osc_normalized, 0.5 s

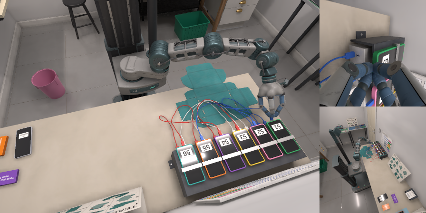R 572 603 937, 76 2 -65, 48 -70 54, 2, tips 0 -11 160, 11 0 159, 0 10 159, -12 0 160. Base. Camera 779 -65 1668, -47 17 -86, 29 96 2

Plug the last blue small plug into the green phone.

[-0.020, -0.018, -0.004, 0.000, 0.000, 0.000, 1.00, 0.000, 0.000, 0.000, 0.000, 0.000, 0.000, 0.000, 0.000, 0.000, 0.000, 0.000, 0.000, 0.000, 0.000, 0.000]
